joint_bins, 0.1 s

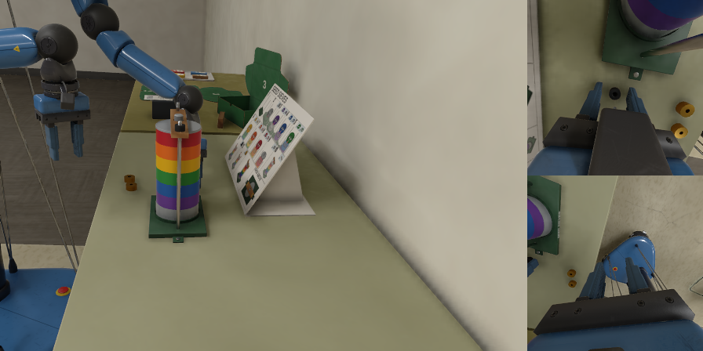R joints -19 -5 105 0 -100 -132, 389 -113 162, 0 0 -100, -50 -87 0, 38. L joints -2 20 46 15 -59 -64, 543 150 22, 13 -22 -97, -86 -52 0, 46. Torso joints 825. Base. Camera 1046 -815 513, -27 88 -38, 94 33 9

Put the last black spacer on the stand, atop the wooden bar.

128 128 128 128 128 128 103 128 129 126 128 129 127 15 128 128 128 128
